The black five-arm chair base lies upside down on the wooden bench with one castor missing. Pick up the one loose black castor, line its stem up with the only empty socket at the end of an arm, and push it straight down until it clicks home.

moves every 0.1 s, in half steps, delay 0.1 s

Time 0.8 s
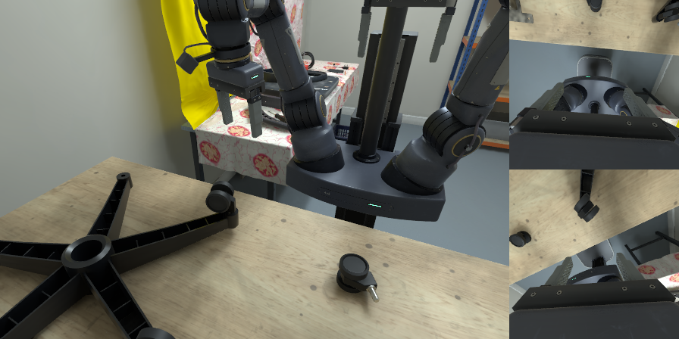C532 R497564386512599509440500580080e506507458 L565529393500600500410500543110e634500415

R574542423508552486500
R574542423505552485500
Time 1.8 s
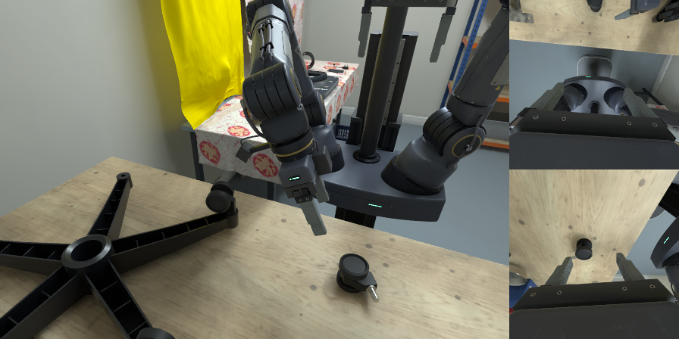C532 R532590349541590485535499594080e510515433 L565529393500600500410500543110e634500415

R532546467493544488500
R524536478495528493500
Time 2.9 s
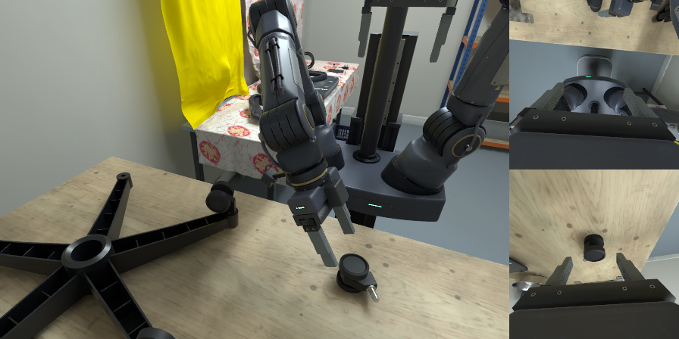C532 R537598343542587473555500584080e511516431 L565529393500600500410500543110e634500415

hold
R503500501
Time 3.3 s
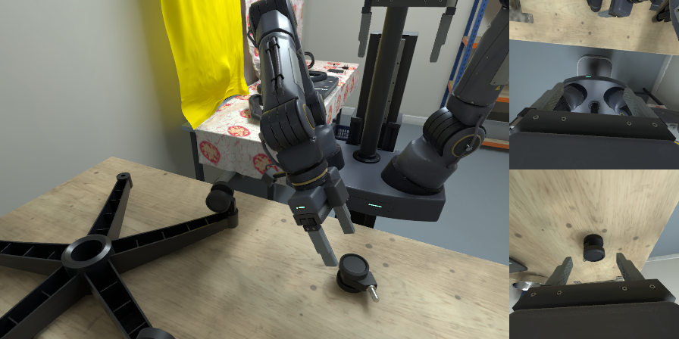C532 R538599343542587473555500584080e511516431 L565529393500600500410500543110e634500415

R522540490
R524544489
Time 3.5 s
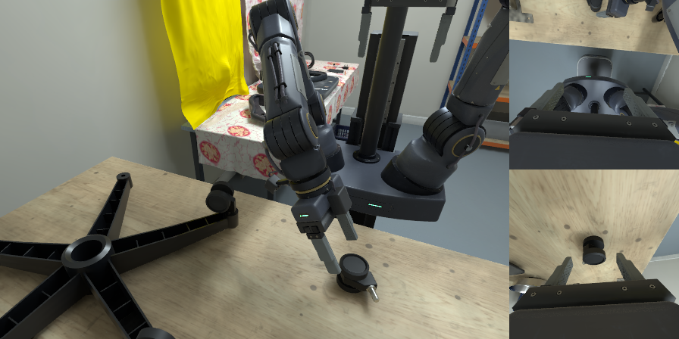C532 R541605341542587473555500584080e511518428 L565529393500600500410500543110e634500415

R523546487
R521544488
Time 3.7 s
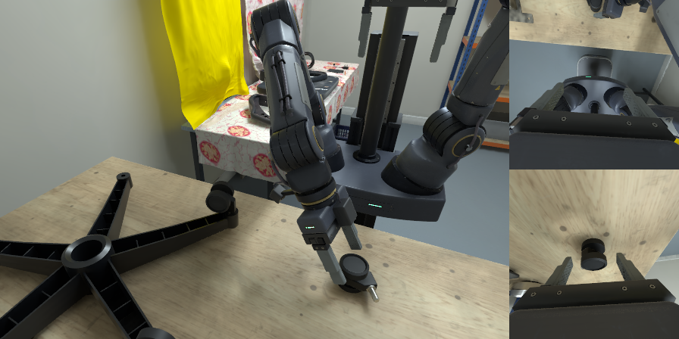C532 R542609340542587473555500584080e512520425 L565529393500600500410500543110e634500415

R516532492
R511518496
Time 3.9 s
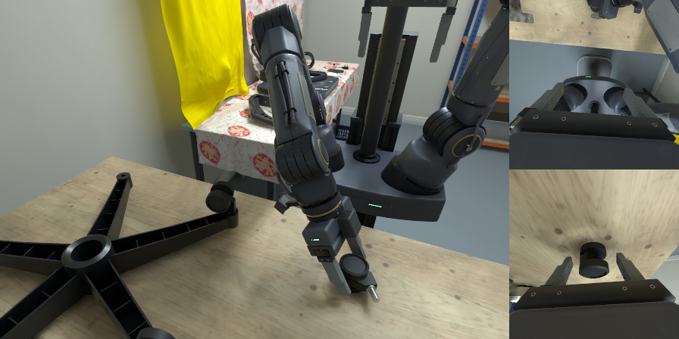C532 R544613339542587473555500584080e513522422 L565529393500600500410500543110e634500415

R506508498
hold
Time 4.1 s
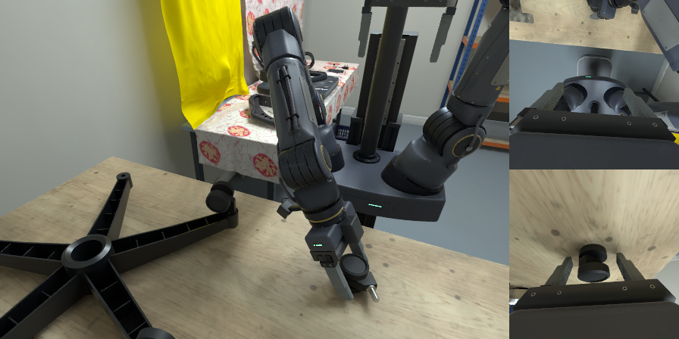C532 R545614339542587473555500584080e513522421 L565529393500600500410500543110e634500415

hold
hold
R499498503498500501460
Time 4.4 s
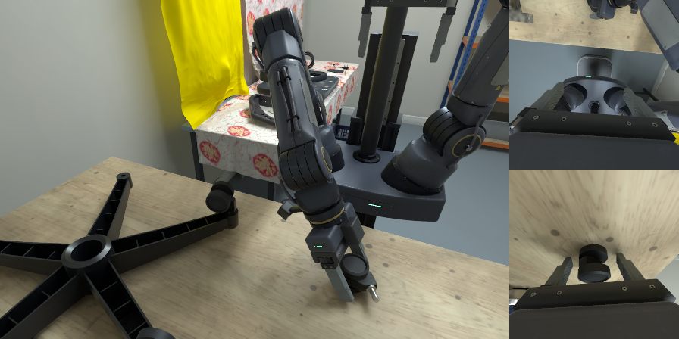C532 R545614338542587473555500584080e513522421 L565529393500600500410500543110e634500415

R501498502498500501460
R501498504500500500460
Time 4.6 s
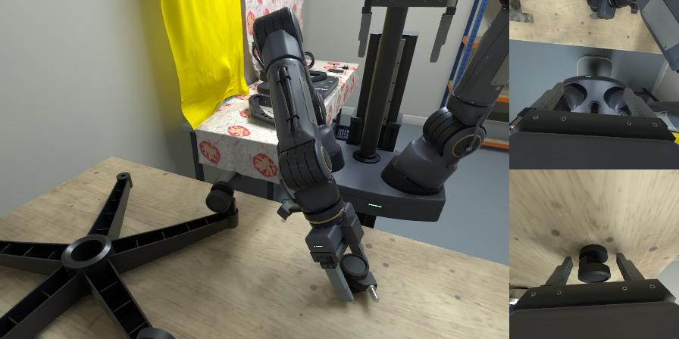C532 R545614339542586472555501584078e513522421 L565529393500600500410500543110e634500415

R501498502500500500460
R501498502500500500460
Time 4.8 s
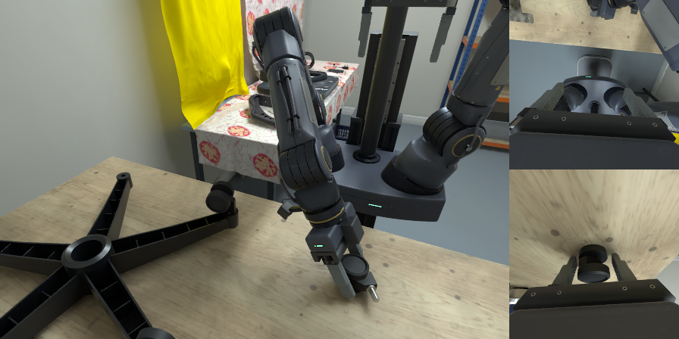C532 R545614339542587472555500584049e513522421 L565529393500600500410500543110e634500415

R501498502500500500460
R501498502500500500490
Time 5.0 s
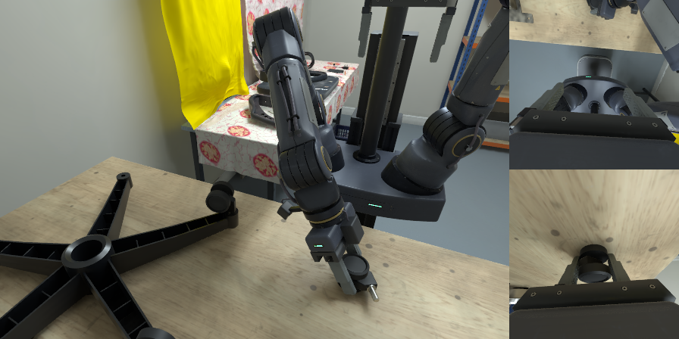C532 R545614339542587472555500584049e513522421 L565529393500600500410500543110e634500415

R501498502500500500490
R501498502500500500490
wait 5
R496472506501500502500
R487444511506496504500
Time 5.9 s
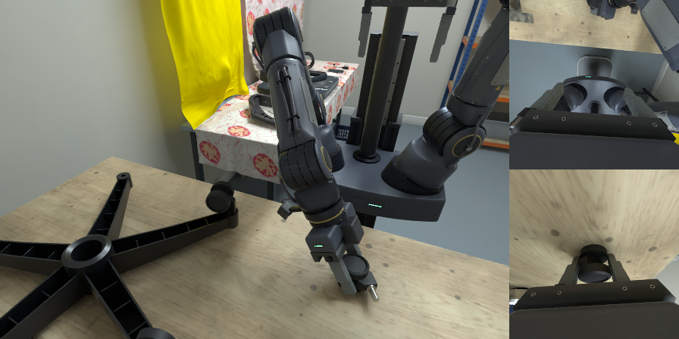C532 R545612339541587473555500584049e513521422 L565529392500600500410500543110e634500415

R474420521514488510500
R460412530522482513500e507486514
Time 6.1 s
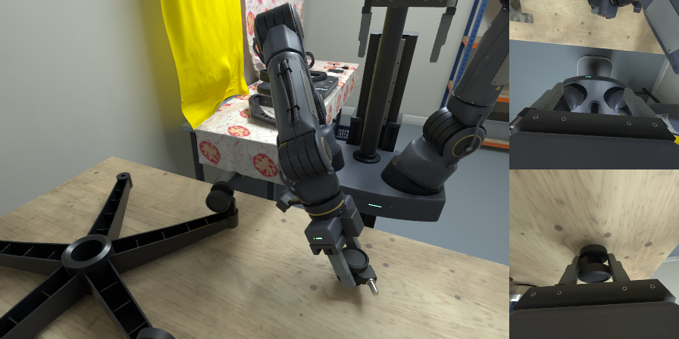C532 R543607340540588476553499585049e515519425 L565529393500600500410500543110e634500415

R448412539523478517500e504492509
R438416545525478521500e504494505
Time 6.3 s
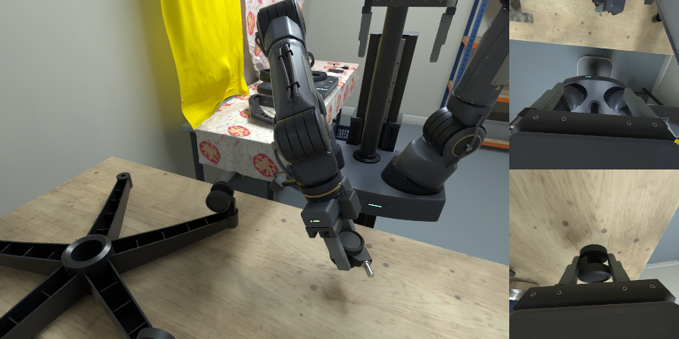C532 R538597343537592486547494588049e515518426 L565529393500600500410500543110e634500415

R429424550526478522500
R423434552523478521500
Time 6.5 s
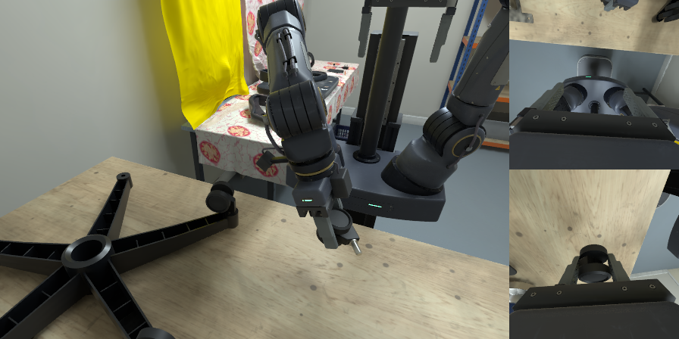C532 R531588348530595497540490591049e515517427 L565529393500600500410500543110e634500415

R418442554522478519500
R412446556521480522500
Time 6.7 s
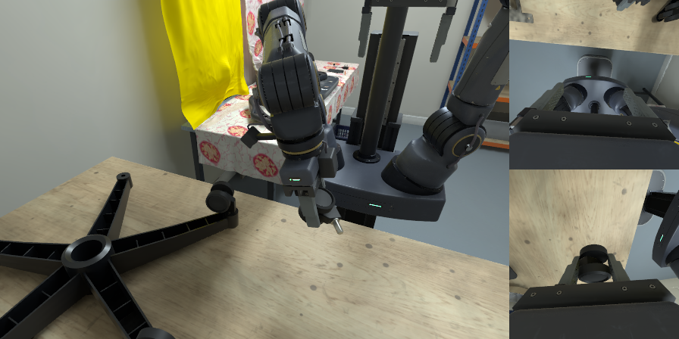C532 R523582354523597507534485593049e515516427 L565529393500600500410500543110e634500415

R407452558519480523500
R405458561519480523500
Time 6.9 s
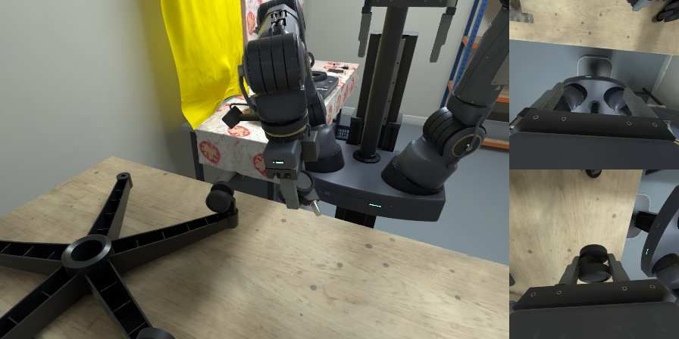C532 R511575361512598517527480594049e515516429 L565529393500600500410500543110e634500415

R405464559517480523500
R403468560517480523500
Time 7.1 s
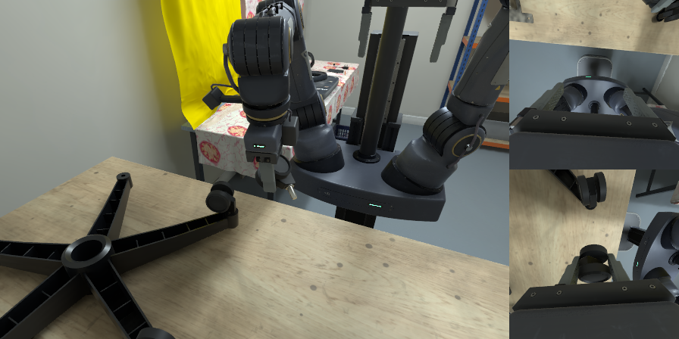C532 R503572366505597523523477594049e514515430 L565529393500600500410500543110e634500415

R401472561515482522500
R403478560513482523500
